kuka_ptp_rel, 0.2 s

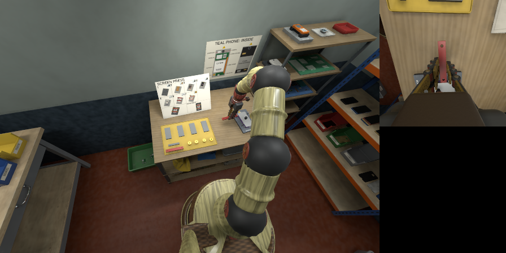R joints 18 38 24 77 1 41 -119, 658 -203 96, 0 1 -100, 98 18 0, 19. Torso joints 288. Base. Camera 49 181 966, 53 -6 -85, -11 -99 0

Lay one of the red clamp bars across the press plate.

PTP_REL {A1 3.17, A2 4.02, A3 -2.14, A4 -5.18, A5 -0.07, A6 3.29, A7 -3.49}
GRIP(13.2)
